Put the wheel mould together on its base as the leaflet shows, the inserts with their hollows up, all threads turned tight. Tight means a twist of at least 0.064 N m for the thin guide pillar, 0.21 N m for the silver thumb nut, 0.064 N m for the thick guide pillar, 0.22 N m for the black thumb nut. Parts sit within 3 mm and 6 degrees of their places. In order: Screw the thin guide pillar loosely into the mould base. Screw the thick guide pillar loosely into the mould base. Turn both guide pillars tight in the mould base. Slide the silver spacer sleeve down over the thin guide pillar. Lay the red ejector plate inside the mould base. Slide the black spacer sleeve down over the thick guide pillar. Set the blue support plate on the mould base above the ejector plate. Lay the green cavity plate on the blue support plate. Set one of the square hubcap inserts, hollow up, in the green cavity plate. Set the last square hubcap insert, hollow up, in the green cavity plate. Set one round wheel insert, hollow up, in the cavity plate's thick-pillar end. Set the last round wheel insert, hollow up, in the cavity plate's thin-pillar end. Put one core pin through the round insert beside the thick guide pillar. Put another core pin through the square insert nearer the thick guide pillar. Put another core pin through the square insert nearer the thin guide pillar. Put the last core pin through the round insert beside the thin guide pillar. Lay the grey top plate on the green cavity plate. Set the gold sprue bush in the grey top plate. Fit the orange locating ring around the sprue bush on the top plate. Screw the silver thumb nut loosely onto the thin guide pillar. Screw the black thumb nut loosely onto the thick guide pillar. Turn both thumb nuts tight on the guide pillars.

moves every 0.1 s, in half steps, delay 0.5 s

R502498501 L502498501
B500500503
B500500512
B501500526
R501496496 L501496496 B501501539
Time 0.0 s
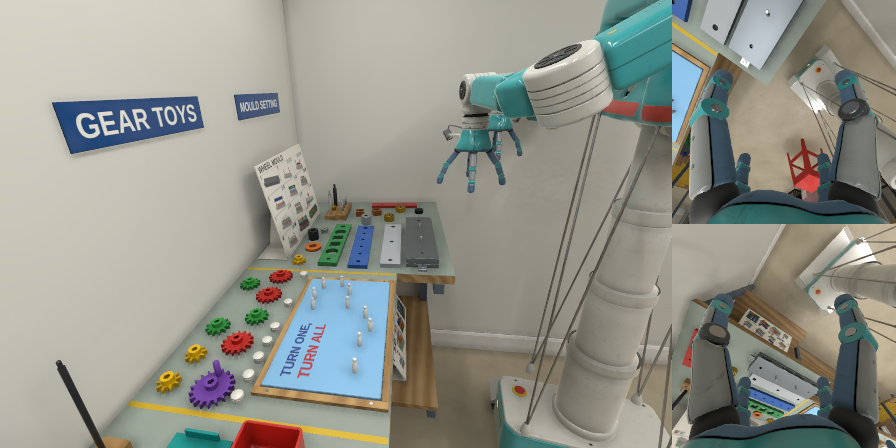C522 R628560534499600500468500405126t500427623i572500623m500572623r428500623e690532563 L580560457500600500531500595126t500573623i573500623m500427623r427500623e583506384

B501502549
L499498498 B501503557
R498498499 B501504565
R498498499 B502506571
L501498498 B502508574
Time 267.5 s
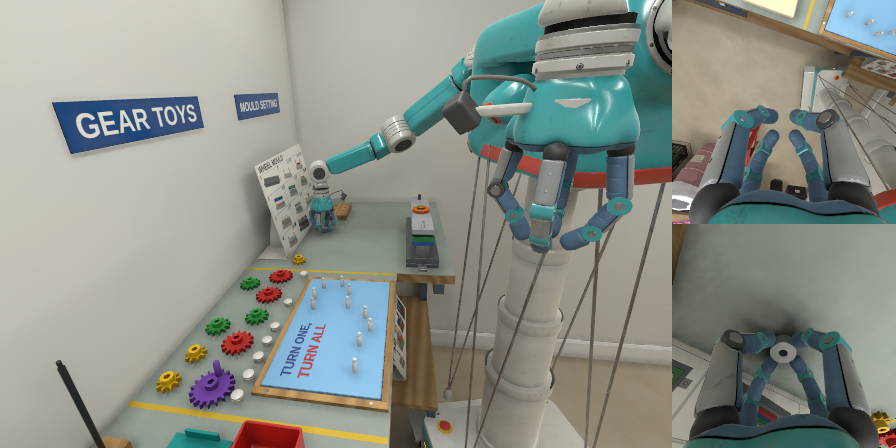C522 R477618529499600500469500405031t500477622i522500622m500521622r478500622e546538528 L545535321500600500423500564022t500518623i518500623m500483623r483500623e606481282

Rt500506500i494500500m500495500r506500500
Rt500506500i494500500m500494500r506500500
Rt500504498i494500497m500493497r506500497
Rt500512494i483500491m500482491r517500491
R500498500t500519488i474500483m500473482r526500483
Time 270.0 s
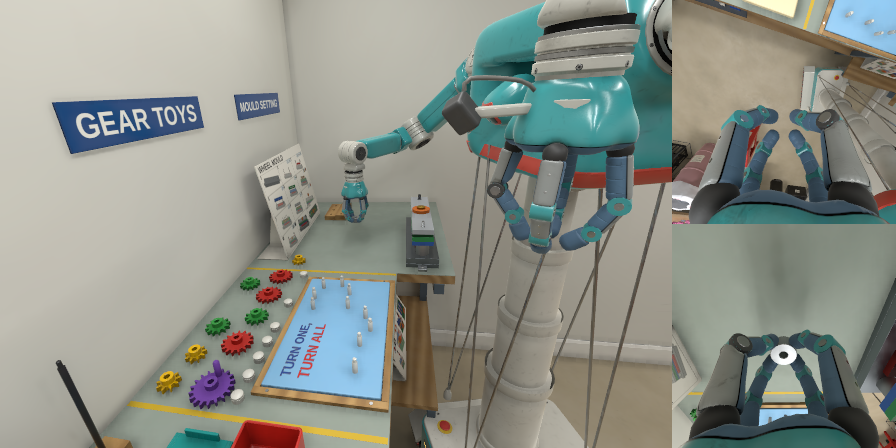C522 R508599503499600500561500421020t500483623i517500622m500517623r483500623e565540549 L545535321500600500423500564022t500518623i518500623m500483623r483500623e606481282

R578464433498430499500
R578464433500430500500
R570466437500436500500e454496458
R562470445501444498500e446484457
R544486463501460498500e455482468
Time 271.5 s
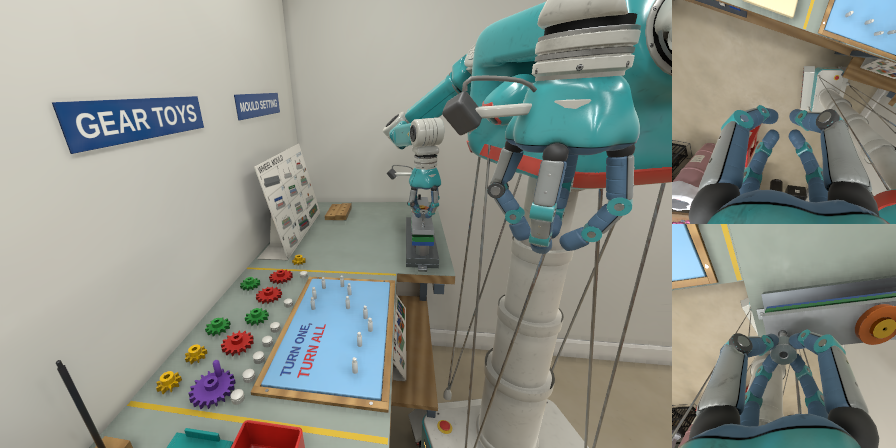C522 R552584465499600500588500547020t500483623i517500622m500517623r483500623e549537537 L545535321500600500423500564022t500518623i518500623m500483623r483500623e606481282

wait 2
R502504499498500499500
R501512498
R500516500498500499500i474501484m499472481
R500514500
R502514501
R502512501
R502506501
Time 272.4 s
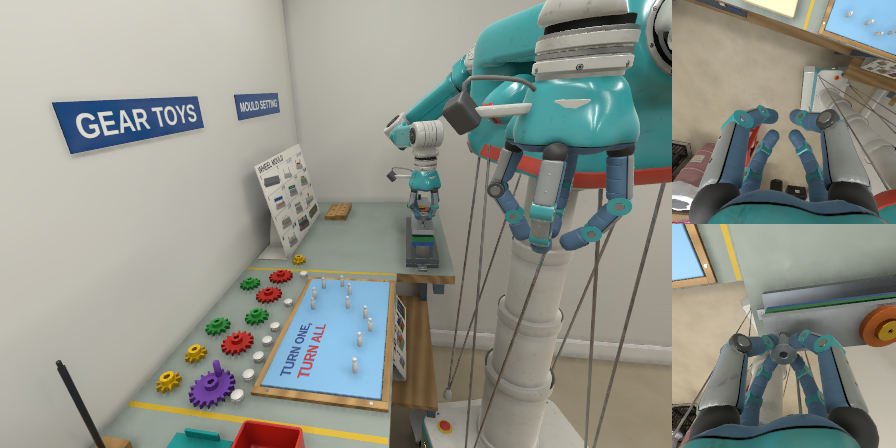C522 R552586465500600500589500546020t500483623i517500622m500517623r483500623e550537537 L545535321500600500423500564022t500518623i518500623m500483623r483500623e606481282

hold
R502500501
hold
hold
R500500500500550500500
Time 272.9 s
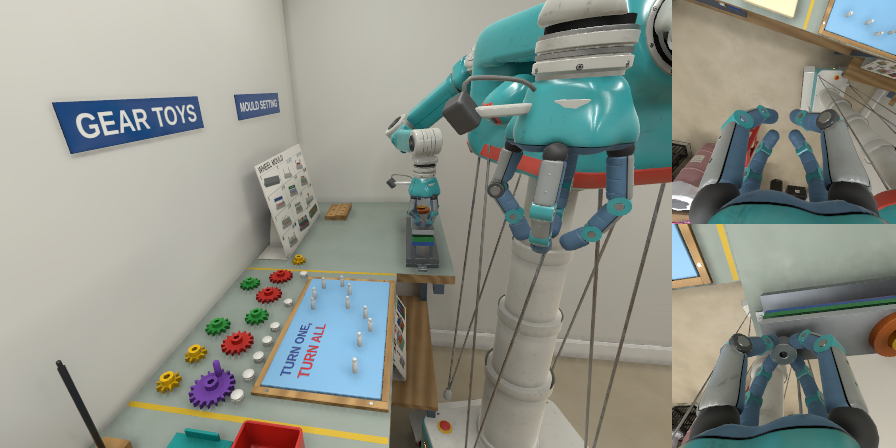C522 R552590465500600499589500546020t500483623i517500622m500517623r483500623e551538538 L545535321500600500423500564022t500518623i518500623m500483623r483500623e606481282

R500500500500600500500
R500500500501620498500e555554491
R500500500501622498500
R500500500501622498500e534530491
R500500500502622501500e507506496
R500500500502622501500e502502499
R500498500500622500500e500500500
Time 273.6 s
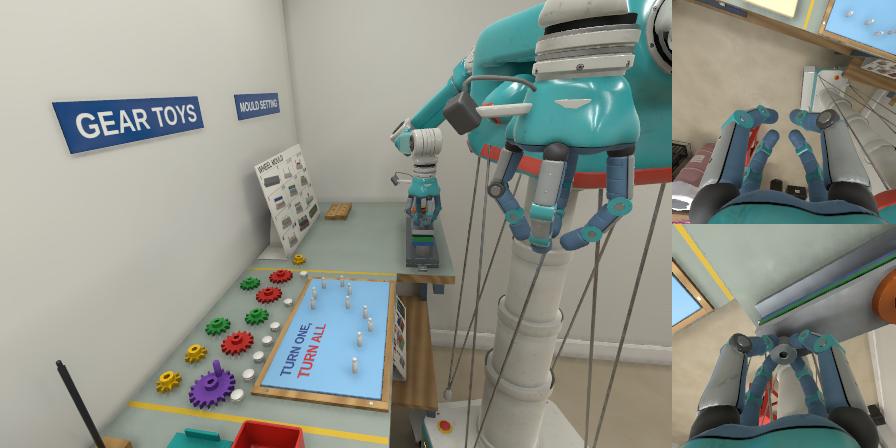C522 R552590465500600499600500491020t500483623i517500622m500517623r483500623e558545537 L545535321500600500423500564022t500518623i518500623m500483623r483500623e606481282

R500498500501622498500e502502501
R500500500501622498500e500500500
R500500500501622498500e502502501
R500498500500620500500e499500502
R502498501500620500500e502502501
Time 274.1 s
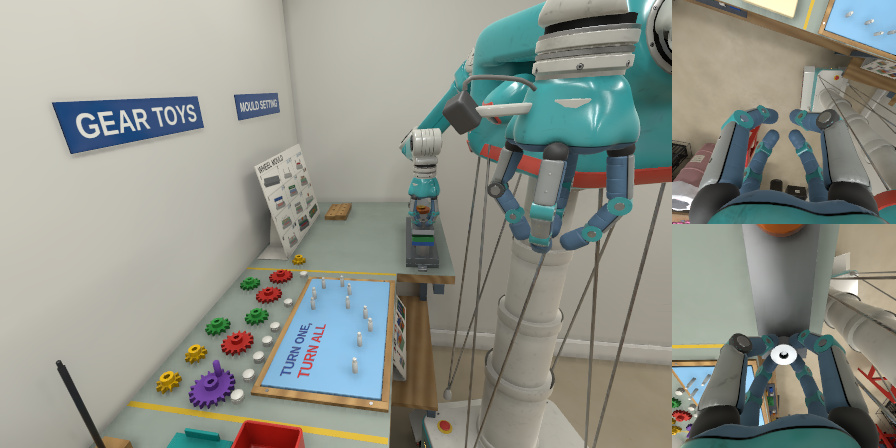C522 R552590465500600499535499406020t500483623i517500623m500517623r483500623e562549536 L545535321500600500423500564022t500518623i518500623m500483623r483500623e606481282

R500498500501620498500e506504500
R500498500501620498500e504502499
R502498501500622500500e502502501
R502498501500620500500e502500501
R502498501501620498500e502502501
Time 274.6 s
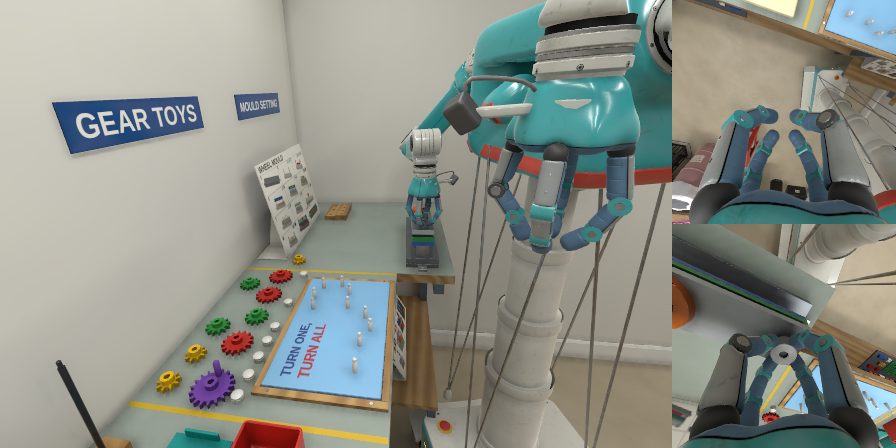C522 R552590465500600499440499420020t500483623i517500623m500517623r483500623e562549536 L545535321500600500423500564022t500518623i518500623m500483623r483500623e606481282

R502498501501620498500e502500501
R502498501500622500500e504504499
R501498498500620500500e525520493
R501498498500612500500
R502498501500570500500
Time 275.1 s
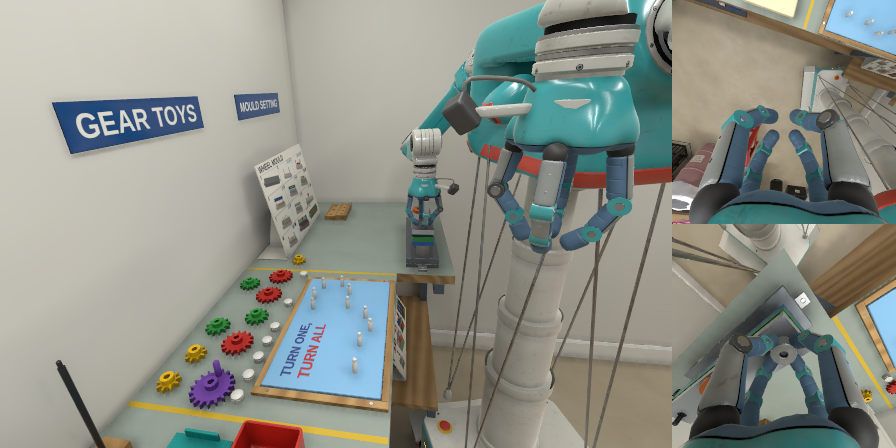C522 R552590465500600499405500530020t500483623i517500623m500517623r483500623e563549536 L545535321500600500423500564022t500518623i518500623m500483623r483500623e606481282

R502498501500526500500
hold
hold
R501498498500500500500t500515492i480501489m499478487r521501488
Rt500505498i493500497m500492497r508500497
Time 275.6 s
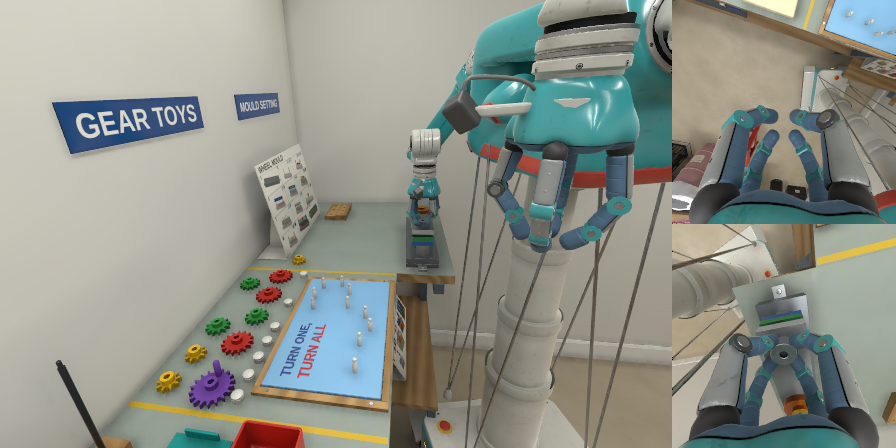C522 R552590465500600499471501596020t500483623i517500623m500517623r483500623e570555533 L545535321500600500423500564022t500518623i518500623m500483623r483500623e606481282

Rt500499500i501500500m500501500r499500500
R502498501500496500500t500498500i502500500m500502500r498500500
R502494501500484500500t500497500i503500500m500502500r497500500
R500488500500468500500t500496500i503500500m500503500r497500500
R500480500500450500500t500491500i509500500m500510500r491500500e461472512
R499476504500438500500t500492500e440450522
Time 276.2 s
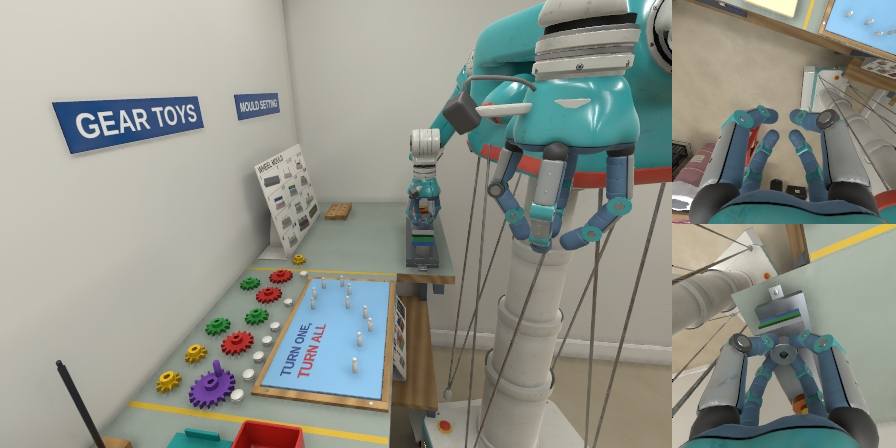C522 R552590465500600499473501596021t500483623i517500623m500517623r483500623e570555533 L545535321500600500423500564022t500518623i518500623m500483623r483500623e606481282

R497474526500434500500e446436543
R491472554500434500500r497500500
R487480582500436500500i502500500r498500500
R484488597500440500500
R486492606500442500500
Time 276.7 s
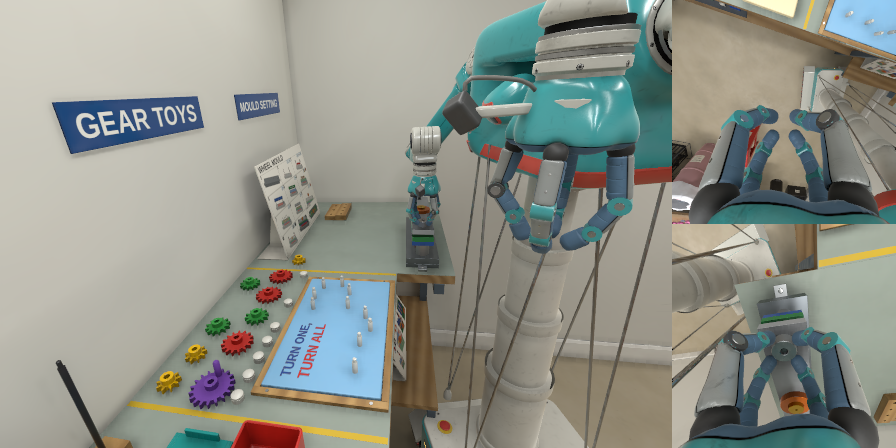C522 R552588465500600499452501588032t500476623i522500623m500523624r477500623e566552534 L545535321500600500423500564022t500518623i518500623m500483623r483500623e606481282

R490496607500442500500e557410591
R496498609500442500500
R504498609500442500500
R515496608500442500500
R524496605500440500500
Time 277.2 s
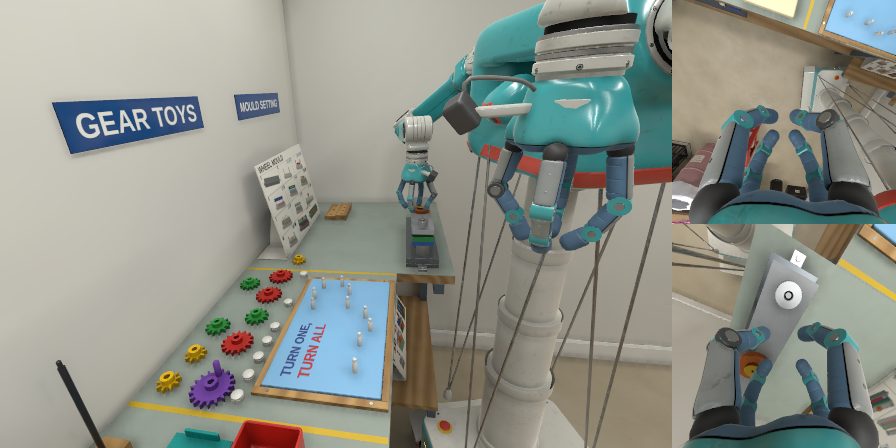C522 R549582484500600500408500540045t500471623i529500623m500529624r471500623e563527558 L545535321500600500423500564022t500518623i518500623m500483623r483500623e606481282

R535498604500438500500
R544498600500440500500
R556498595500442500500
R561502586500444500500
R557520585500444500500
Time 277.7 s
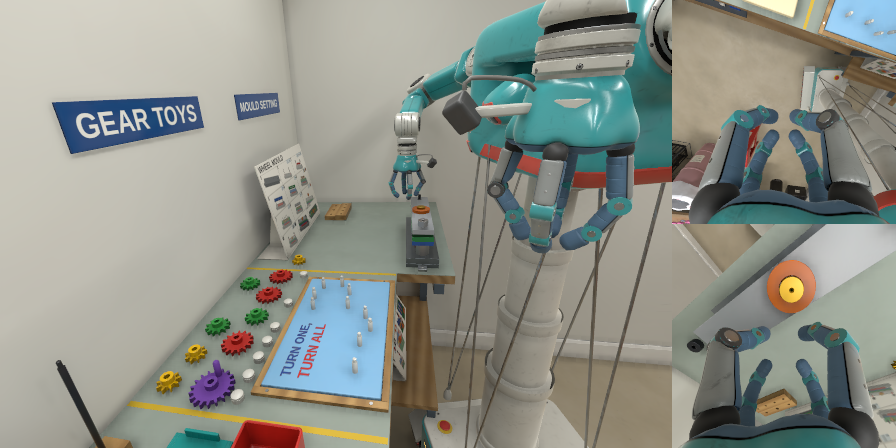C522 R549582513500600500401500487045t500471623i529500623m500530624r471500623e581499575 L545535321500600500423500564022t500518623i518500623m500483623r483500623e606481282

R549540583500444500500
R535560581500448500500
R524570576500454500500
R519572570500458500500
R517566565500460500500
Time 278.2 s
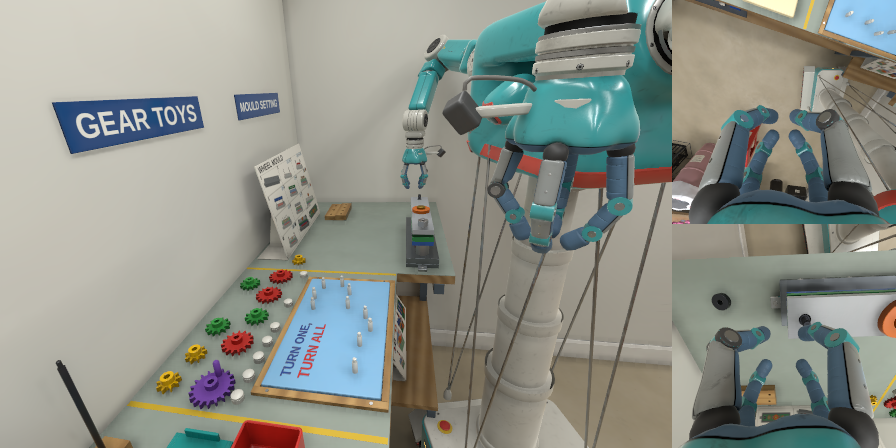C522 R561582536500600500419500442045t500471623i529500623m500530624r471500623e592476576 L545535321500600500423500564022t500518623i518500623m500483623r483500623e606481282

R514550552500470500500
R509532534500480500500
R504516516502488501500
R501504504
hold
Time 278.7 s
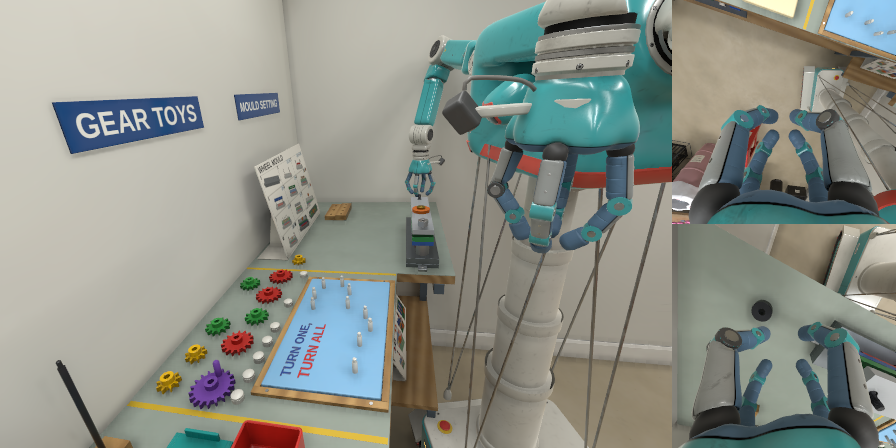C522 R570599558500600500453500412045t500471623i529500623m500530624r471500623e594479577 L545535321500600500423500564022t500518623i518500623m500483623r483500623e606481282

hold
hold
R499512502498500499500
R498528501
R498536499
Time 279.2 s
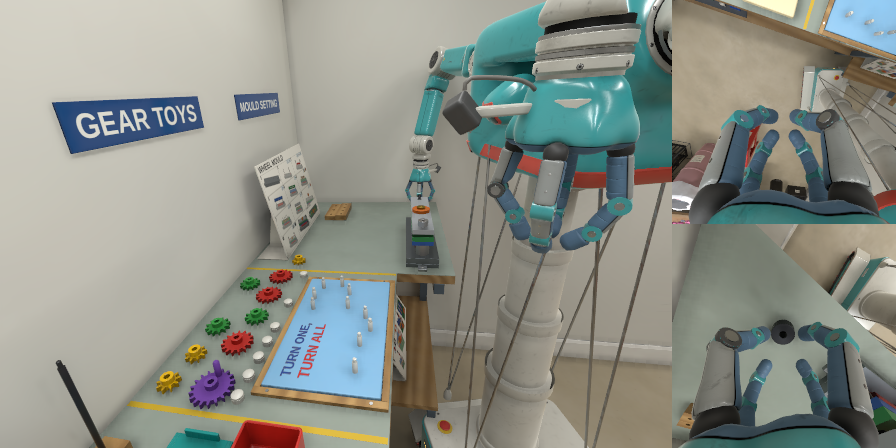C522 R572607566499600500469500405045t500471623i529500623m500530624r471500623e595486577 L545535321500600500423500564022t500518623i518500623m500483623r483500623e606481282

R499534502
R502530501
R500524500
R500512500
R500502500
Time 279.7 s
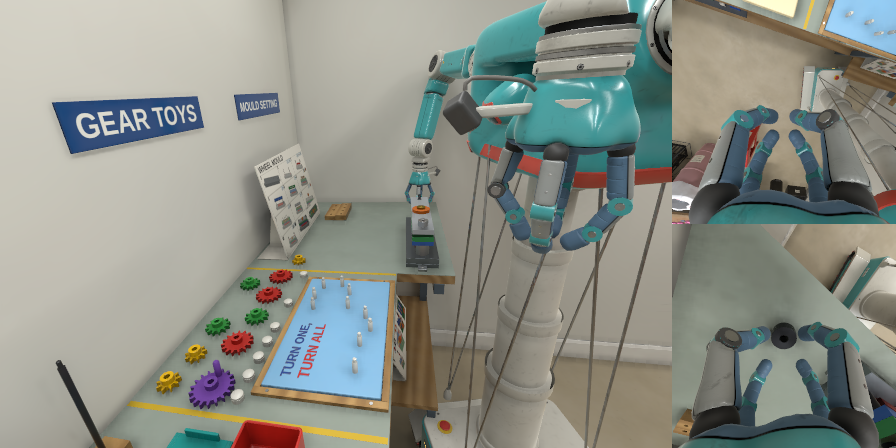C522 R572611566500600499469499405045t500471623i529500623m500530624r471500623e594489578 L545535321500600500423500564022t500518623i518500623m500483623r483500623e606481282

hold
hold
hold
R500498500500502500500t500505500i495500500m500494500r505500500 L500506523500498500500t500508500i508500500m500491500r491500500
L500514550500494500500t500513500i513500500m500486500r486500500
